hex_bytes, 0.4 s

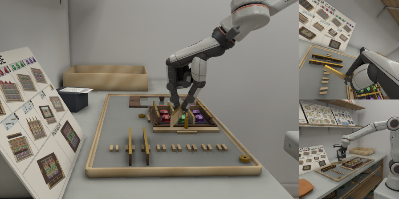R 89 210 833, -9 100 1, -91 -9 40, 0, tips 21 54 176, 23 76 178, 9 63 89, -14 59 80, -31 59 73. Base. Camera 332, 0 23 97, 100 -2 0

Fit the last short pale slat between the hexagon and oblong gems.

4398ED8097EA75BEDFFFF80080080080080080080080D7F37FD8127F8800800800800800800
